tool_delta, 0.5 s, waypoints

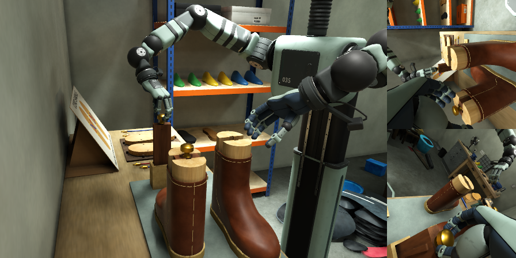R -93 262 902, 2 100 0, 70 -2 -71, 23, tips 12 22 104, 20 57 105, 5 58 105, -8 36 47. L 146 202 558, -63 74 -23, 28 -6 -96, 51, tips 13 -8 104, 18 -71 105, 3 -71 106, -10 -72 102. Base. Camera 1325, 1 32 95, 100 -3 0

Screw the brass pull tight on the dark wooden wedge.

R500501500499500628485t503515496i499493498m500493498r500499500 L500500500500500500501t500500500i500500500m500500500r500500500 B500500500
